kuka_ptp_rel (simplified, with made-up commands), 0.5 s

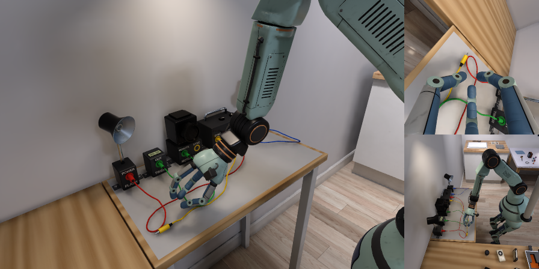R joints -13 33 128 -69 -43 73, 404 265 69, 24 72 -65, 92 4 38, 23, tips 0 -19 147, 16 10 146, -17 10 146. Torso joints 279. Base. Camera -32 488 494, 73 -51 -46, -60 -80 -6

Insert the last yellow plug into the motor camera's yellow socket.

PTP_REL {A1 -1.84, A2 1.92, A3 -2.72, A4 -3.46, A5 2.28, A6 1.84}
GRIP(22.5)
